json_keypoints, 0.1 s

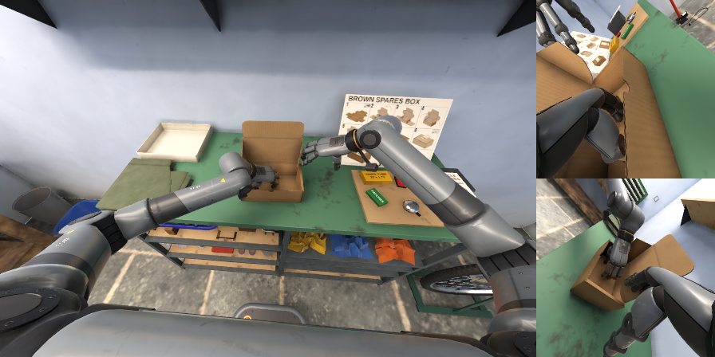R 582 -146 155, 27 4 -96, 16 98 8, 96, tips 17 -13 122, 29 106 124, 6 105 125, -18 107 121. L 573 51 21, 25 7 -97, -38 93 -4, 52, tips 16 -12 124, 27 -80 125, 6 -81 124, -16 -82 121. Base. Head 4 50. Camera 122 6 608, 64 5 -76, 7 -100 0
{"right": {"points": [549.7, -150.5, 270.6, 572.9, -203.2, 150.4, 592.0, -89.2, 160.1], "thumb": [16.6, -13.4, 121.6], "index": [29.0, 105.6, 123.6], "middle": [5.6, 105.1, 124.7], "ring": [-18.0, 107.1, 120.8]}, "left": {"points": [542.9, 43.4, 136.7, 559.6, 84.8, 19.6, 586.8, 17.8, 22.1], "thumb": [16.1, -11.6, 123.6], "index": [26.5, -79.6, 124.8], "middle": [5.6, -81.2, 124.4], "ring": [-15.7, -81.6, 121.0]}, "base": [0.0, 0.0, 0.000], "head": [0.071, 0.874]}

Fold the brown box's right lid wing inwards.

{"right": {"points": [543.8, -125.0, 267.8, 564.5, -177.3, 146.9, 586.6, -63.9, 157.4], "thumb": [16.6, -13.6, 121.4], "index": [29.0, 107.6, 122.6], "middle": [5.6, 107.3, 124.4], "ring": [-17.8, 106.8, 120.8]}, "left": {"points": [545.1, 41.4, 119.5, 557.8, 89.9, 3.5, 588.0, 16.2, 3.3], "thumb": [17.1, -11.0, 123.0], "index": [27.5, -93.3, 124.9], "middle": [5.6, -81.5, 124.4], "ring": [-15.7, -81.8, 121.0]}, "base": [0.1, 0.0, 0.000]}
